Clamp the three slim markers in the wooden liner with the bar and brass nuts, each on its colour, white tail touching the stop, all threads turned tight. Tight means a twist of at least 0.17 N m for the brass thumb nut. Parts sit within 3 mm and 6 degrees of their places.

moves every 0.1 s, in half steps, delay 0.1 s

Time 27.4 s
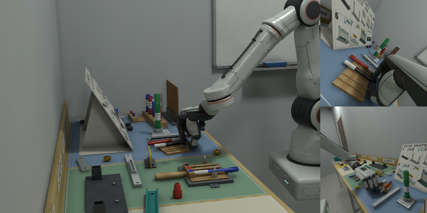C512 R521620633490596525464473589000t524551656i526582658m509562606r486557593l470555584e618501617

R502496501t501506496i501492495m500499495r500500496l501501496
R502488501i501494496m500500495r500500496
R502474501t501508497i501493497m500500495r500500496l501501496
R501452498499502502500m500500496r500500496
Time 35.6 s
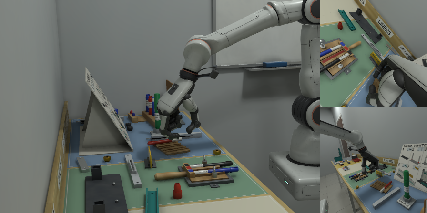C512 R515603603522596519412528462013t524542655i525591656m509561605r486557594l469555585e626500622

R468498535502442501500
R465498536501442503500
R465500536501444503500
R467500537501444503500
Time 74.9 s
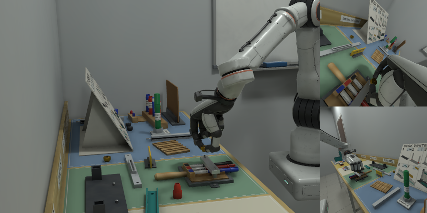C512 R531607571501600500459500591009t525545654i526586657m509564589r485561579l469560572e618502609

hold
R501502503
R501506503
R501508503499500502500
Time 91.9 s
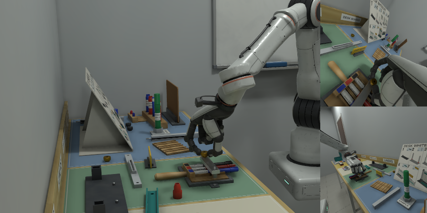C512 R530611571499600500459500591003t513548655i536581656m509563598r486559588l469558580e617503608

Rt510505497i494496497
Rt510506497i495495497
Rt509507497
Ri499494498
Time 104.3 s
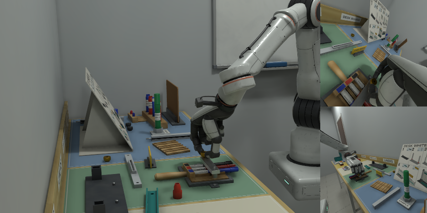C512 R531611571499600499459500591011t526543655i525587657m509563598r486559588l469558580e617503608

Rt489500500i509499500
Rt485504500i514496500
Rt487506500i513494500
Rt494507499i506493499
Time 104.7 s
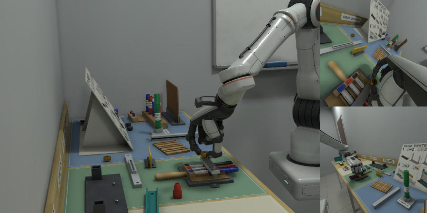C512 R530611571499600500459500591013t515542655i535588657m509563598r486559588l469558580e617503608

Rt501508499i499492499
Rt506509498i495491497
Rt507507499i495493498
Rt506505499
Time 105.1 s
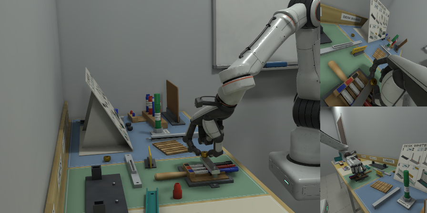C512 R531611571499600500459500591001t510549654i539580656m509563598r486559588l469558580e617503608

Rt507504498i495496497
Rt508504498i494496497
Rt509504497i493497497
R501500503t510505497i494496497
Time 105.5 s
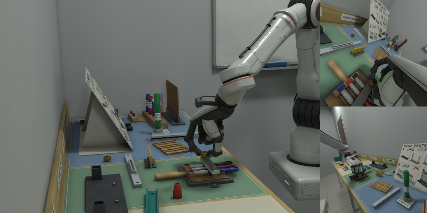C512 R530611571499600500459500591004t514548655i536582657m509563598r486559588l469558580e617503608

Rt510506497i494495497
Rt509507497i495494497
Rt508507497i497494497
Rt503500500i498501500
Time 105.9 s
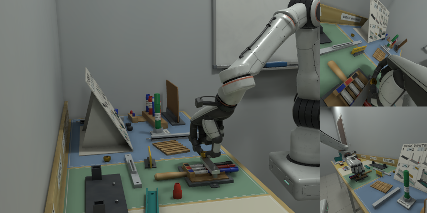C512 R531611571499600500459500591008t523545655i527585657m509563598r486559588l469558580e617503608

Rt502497500i499503500
Rt501496500i499505500
Rt498497499i501504499
Rt492499500i507501500
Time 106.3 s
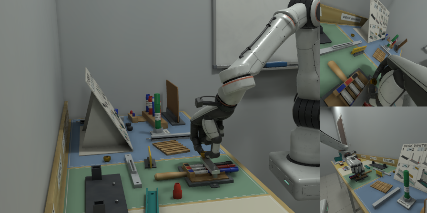C512 R530611571499600500459500591013t526542655i525588657m509563598r486559588l469558580e617503608

Rt486503500i513497500
Rt485506500i514494500
Rt491506500i509494500
Rt499507499i501493499
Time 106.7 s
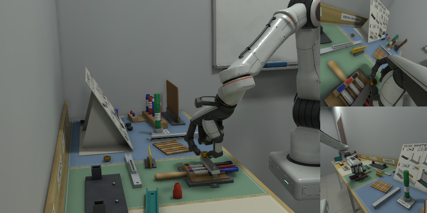C512 R530611571499600500459500591010t512544655i538587657m509563598r486559588l469558580e617503608

Rt505508499i496492498
Rt506509498i494491497
Rt506506499i496495498
Rt507505498i496496497
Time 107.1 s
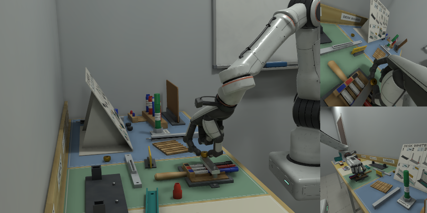C512 R531611571499600500459500591001t511550655i538580656m509563598r486559588l469558580e617503608

Rt508504498i495496497
Rt509504497i494496497
Rt510504497i494496497
Rt510505497i494496497
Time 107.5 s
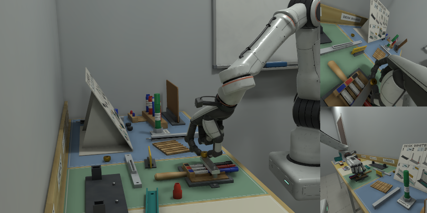C512 R531611571499600500459500591004t514547655i534582657m509563598r486559588l469558580e617503608

Rt510506497i494495497
Rt509507497
hold
Rt502499500i499502500
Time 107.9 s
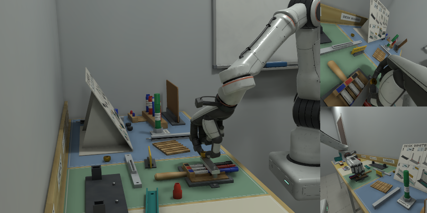C512 R531611571499600500459500591008t524544655i526585656m509563598r486559588l469558580e617503608

Rt501496500i499505500
Rt500496500
Rt495497500i505503500
Rt488501500i511499500
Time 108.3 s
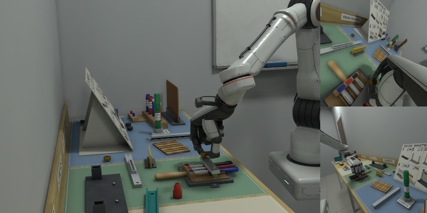C512 R530611571499600500459500591014t526541655i525589656m509563598r486559588l469558580e617503608

Rt485505500i514495500
Rt488507499i511493499
Rt496507499i504493499
Rt503508499i498493499
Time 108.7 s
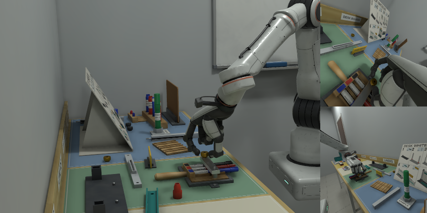C512 R530611571499600500459500591008t510545655i540585656m509563598r486559588l469558580e617503608

Rt506509499i495492498
Rt506506499i495494498
Rt506505499
Rt507504498i495496498
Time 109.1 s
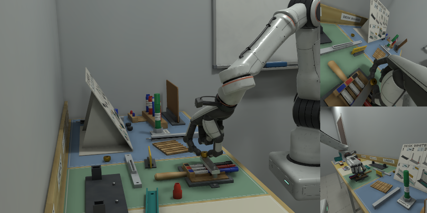C512 R531611571499600500459500591000t511550655i538580656m509563598r486559588l469558580e617503608

Rt509504497i495496497
Rt510504497i494496497
Rt510505497i494496497
Rt510506497i494495497
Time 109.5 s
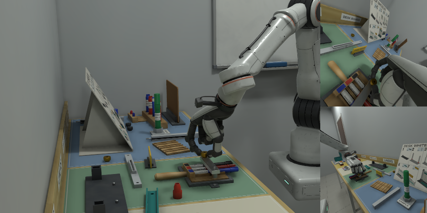C512 R531611571499600500459500591005t515547655i534583657m509563598r486559588l469558580e617503608

Rt509507497i495495497
Rt508508497
Rt504500500i498501500
Rt502497500i499504500
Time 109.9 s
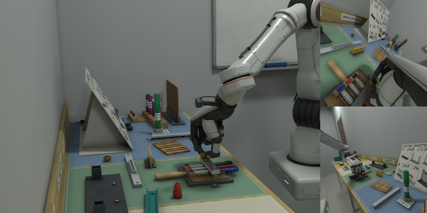C512 R531611571499600500459500591008t524545655i526585657m509563598r486559588l469558580e617503608

Rt501496500i499505500
Rt497497499i502503499
Rt490499499i508500499
Rt485503500i513496500
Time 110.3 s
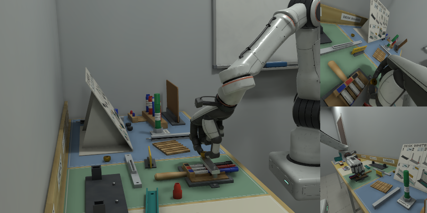C512 R530611571499600500459500591015t525541655i525590657m509563598r486559588l469558580e617503608

Rt486506500i514494500
Rt493507500i508494500
Rt500508499i500493499
Rt505509499i495491498
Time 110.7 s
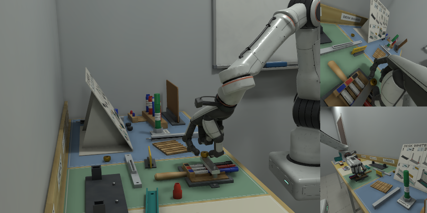C512 R530611571499600500459500591006t509546654i541584656m509563598r486559588l469558580e617503608

Rt506508498i495492497
Rt507505499i496495498
Ri495496498
Rt508504498
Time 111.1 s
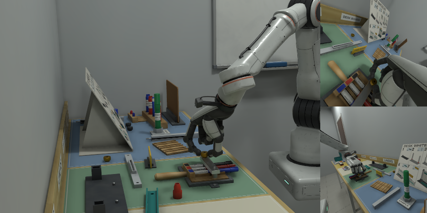C512 R531611571499600500459500591001t511550655i538580656m509563598r486559588l469558580e617503608

Rt509504497i494497497
Rt510504497i494497497
Rt511505497i494496497
Rt510506497i494495497
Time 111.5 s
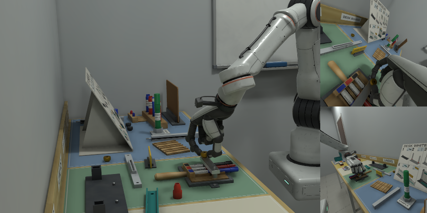C512 R531611571499600500459500591007t518546655i531584657m509563598r486559588l469558580e617503608

Rt509507497
hold
Rt502498499i499502500
Rt501496499i499505500
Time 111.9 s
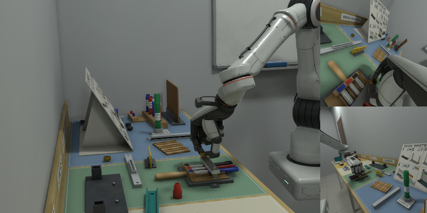C512 R531611571499600500459500591009t526544655i525585656m509563598r486559588l469558580e617503608

Rt499496500i501505500
Rt493498500i506502500
Rt487502500i512498500
Rt485505500i514494500
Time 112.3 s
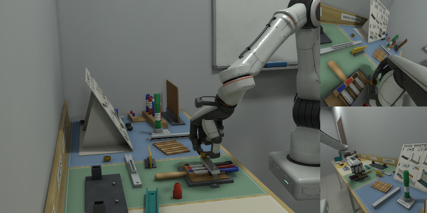C512 R530611571499600500459500591015t524540654i527590657m509563598r486559588l469558580e617503608

Rt489507500i509493500
Rt497507500i502493499
Rt503509499i496492498
Rt506509498i495492497
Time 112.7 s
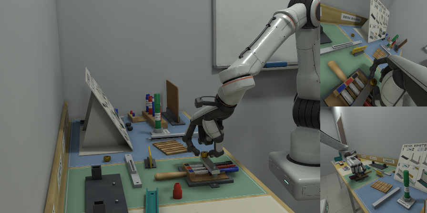C512 R530611571499600500459500591004t509547654i540583656m509563598r486559588l469558580e617503608

Rt506506499
Rt507505498i496496497
Rt508504498
Rt509504497i495497497
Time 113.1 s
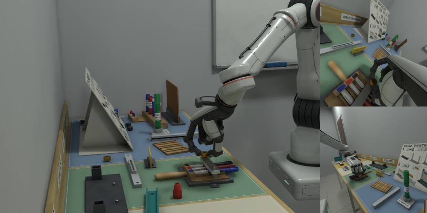C512 R531611571499600500459500591001t511550655i538580656m509563598r486559588l469558580e617503608

Rt510504497i494496497
Rt510505497i493496497
Rt510505497i494495497
Rt509507497i495494497
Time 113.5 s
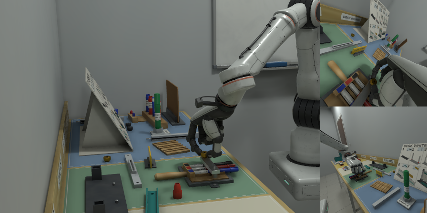C512 R531611571499600500459500591007t518546655i531584656m509563598r486559588l469558580e617503608

Rt508507497
Rt504499499i499502500
Rt502496500i499505500
Rt500496500
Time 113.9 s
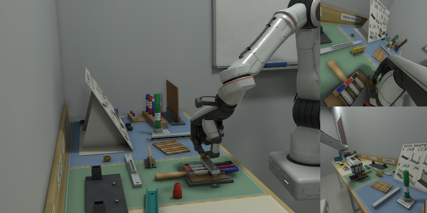C512 R531611571499600500459500591009t526544655i525585656m509563598r486559588l469558580e617503608

Rt495497500i503503500
R501500503t489500500i510499500
Rt485504500i514496500
Rt487506500i513494500
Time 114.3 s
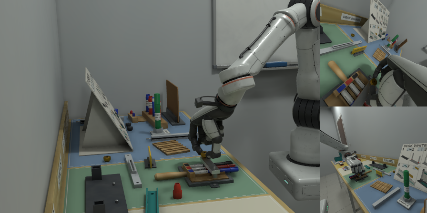C512 R530611571499600500459500591015t521540655i529590657m509563598r486559588l469558580e617503608

Rt494507499i505494499
Rt501508499i498492498
Rt506509498i495491497
Rt507507499i495493498
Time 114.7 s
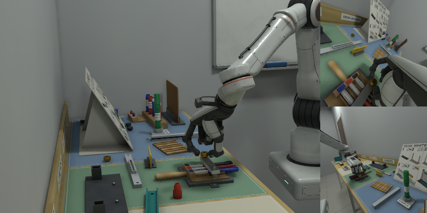C512 R530611571499600500459500591003t509548654i540582656m509563598r486559588l469558580e617503608

hold
Rt507505498i496496498
Rt508504497i495496497
Rt510504497i494497497
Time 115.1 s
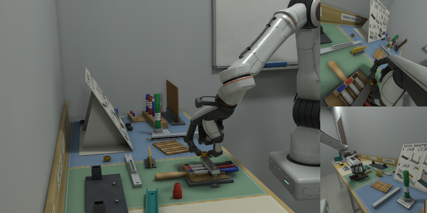C512 R531611571499600500459500591002t512549655i537580656m509563598r486559588l469558580e617503608

Rt510505497i493496497
Rt510506497i494496497
Rt509507497i495495497
Rt508507497
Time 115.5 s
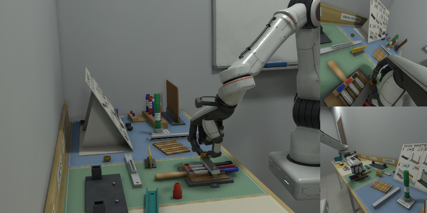C512 R531611571499600500459500591007t520545655i529584656m509563598r486559588l469558580e617503608

Rt504500499i498501500
Rt502497500i499504501
Rt502496500i499505500
Rt498497500i501504500
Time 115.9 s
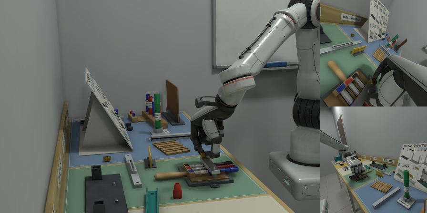C512 R531611571499600500459500591011t525543654i525587657m509563598r486559588l469558580e617503608

Rt492499500i507501500
Rt486503500i513497500
Rt485506500i514494500
Rt491506499i509493499
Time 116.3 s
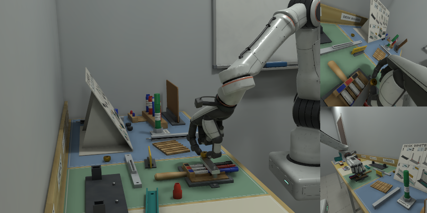C512 R530611571499600500459500591014t517541655i533589657m509563598r486559588l469558580e617503608

Rt499507499i501493499
Rt505509499i496492498
Rt506509499i494492498
Rt507506499i496495498
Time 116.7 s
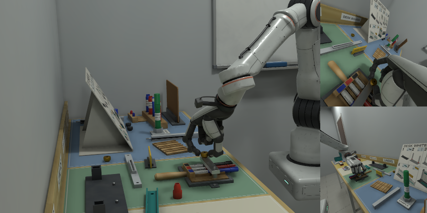C512 R530611571499600500459500591002t510549654i539580656m509563598r486559588l469558580e617503608

Rt507505498i496496497
Rt508504498i496496497
Rt509504497i495496497
Rt510505497i494496497
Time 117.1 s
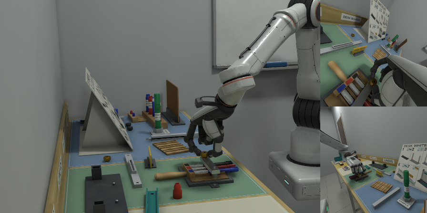C512 R531611571499600500459500591003t513548655i537581656m509563598r486559588l469558580e617503608

Rt510505497i493496497
Rt510506497i494495497
Rt509507497i496494497
Ri498494497
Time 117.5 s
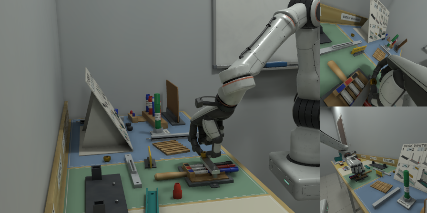C512 R531611571499600500459500591008t521545655i528584657m509563598r486559588l469558580e617503608

Rt503499500i498502500
Rt502496500i499505500
Rt500496500i499505500
Rt495498500i505503500
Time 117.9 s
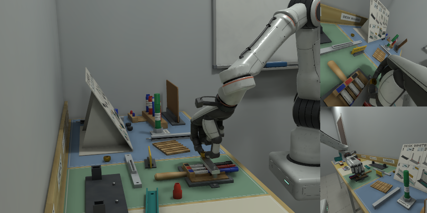C512 R530611571499600500459500591013t526542655i525588656m509563598r486559588l469558580e617503608

Rt488501500i511499500
Rt484505500i514495500
Rt488507499i511493499
Rt495507499i504493499
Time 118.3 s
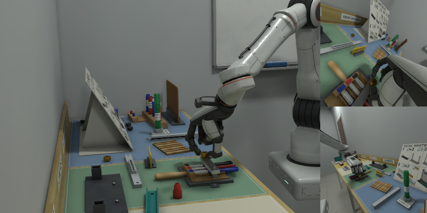C512 R530611571499600500459500591012t514542655i536588657m509563598r486559588l469558580e617503608

Rt503508499i498493498
Rt506509499i495492498
Rt507506499i495494498
hold
